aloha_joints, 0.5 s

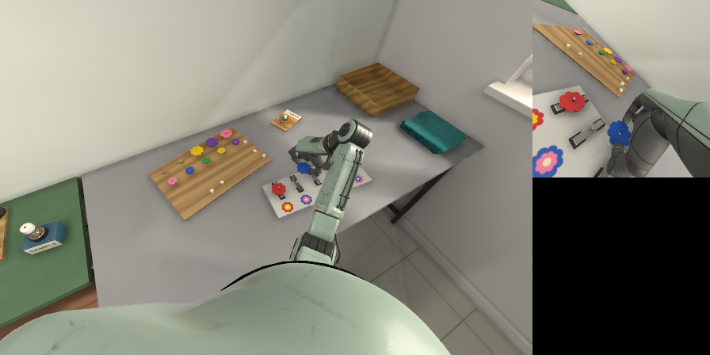R joints 0 29 89 35 -102 -57, 652 124 51, 0 0 -100, 33 94 0, 26, tips 21 25 130, 22 85 131, 8 54 76, -13 52 67. Torso joints 570. Base. Head 24 54. Camera 97 30 741, 54 24 -81, 41 -91 0
[-0.004, 0.513, 1.561, 0.616, -1.783, -1.001, 0.22, 0.021, 0.025, 0.130, 0.022, 0.085, 0.131, 0.008, 0.054, 0.076, -0.013, 0.052, 0.067, 0.570, 0.000, 0.000, 0.000, 0.420, 0.944]

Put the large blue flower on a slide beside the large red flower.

[-0.014, 0.416, 1.712, 0.620, -1.822, -0.962, 0.09, 0.021, 0.030, 0.128, 0.023, 0.078, 0.128, 0.008, 0.054, 0.076, -0.013, 0.052, 0.067, 0.570, 0.000, 0.000, 0.000, 0.419, 0.944]
